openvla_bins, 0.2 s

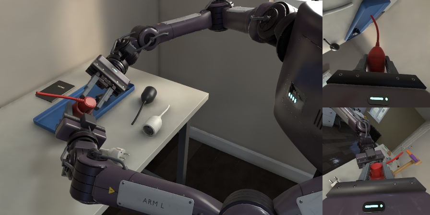R -179 -19 732, -34 71 -62, -71 -63 -33, 35. L -221 9 768, -29 -54 79, -76 -37 -53, 49. Camera 618, 0 -81 -59

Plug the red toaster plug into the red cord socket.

124 130 132 128 128 128 0 128 128 128 128 128 128 92
